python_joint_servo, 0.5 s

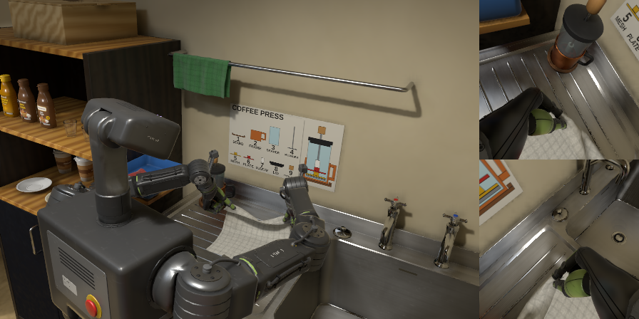R joints 82 8 -81 51 -112 64 -66, 687 9 95, 15 70 -70, 54 -65 -54, 0, tips 13 43 124, 22 50 126, 6 45 63, -10 43 56, -22 42 51. L joints 60 41 -56 95 46 -82 150, 617 200 97, 57 -57 -60, -12 -77 62, 0, tips 14 -41 126, 19 -53 126, 7 -45 63, -10 -43 56, -22 -42 51. Torso joints 462. Base. Camera -361 -606 832, 72 57 -40, 64 -77 4
right.servo_j([1.423, 0.145, -1.407, 0.883, -1.959, 1.124, -1.153])
right.gripper.move(0.000)
right.move_thumb(0.013, 0.043, 0.124)
right.move_index(0.022, 0.050, 0.126)
right.move_middle(0.006, 0.045, 0.063)
right.move_ring(-0.010, 0.043, 0.056)
right.move_little(-0.022, 0.042, 0.051)
left.servo_j([1.045, 0.711, -0.979, 1.663, 0.797, -1.429, 2.626])
left.gripper.move(0.000)
left.move_thumb(0.014, -0.041, 0.126)
left.move_index(0.019, -0.053, 0.126)
left.move_middle(0.007, -0.045, 0.063)
left.move_ring(-0.010, -0.043, 0.056)
left.move_little(-0.022, -0.042, 0.051)
torso.move(0.462)
base.move(0.000, 0.000, 0.000)

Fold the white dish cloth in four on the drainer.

right.servo_j([1.422, 0.149, -1.407, 0.886, -1.960, 1.124, -1.152])
right.move_thumb(0.017, 0.058, 0.119)
right.move_index(0.020, 0.035, 0.119)
right.move_middle(0.006, 0.044, 0.063)
right.move_ring(-0.010, 0.044, 0.056)
right.move_little(-0.021, 0.041, 0.051)
left.move_thumb(0.016, -0.063, 0.118)
left.move_index(0.020, -0.033, 0.117)
left.move_ring(-0.011, -0.044, 0.055)
left.move_little(-0.021, -0.041, 0.051)
